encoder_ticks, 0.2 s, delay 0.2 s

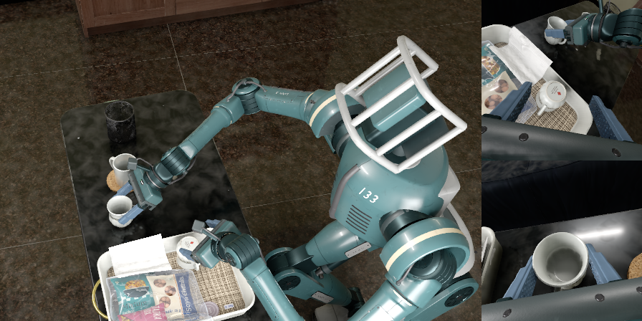R joints 52 54 -64 94 -146 44 46, 623 -299 51, 77 7 -63, 9 -100 0, 66. L joints 49 16 -50 107 -124 71 13, 465 -83 151, 28 -72 -64, -83 -51 21, 86. Torso joints 152. Camera 717 821 1483, -24 -62 -74, -95 31 5
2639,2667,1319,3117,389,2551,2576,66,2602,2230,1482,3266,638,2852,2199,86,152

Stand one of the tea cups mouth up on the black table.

2639,2667,1318,3116,395,2550,2575,56,2592,2246,1427,3287,575,2819,2099,86,151
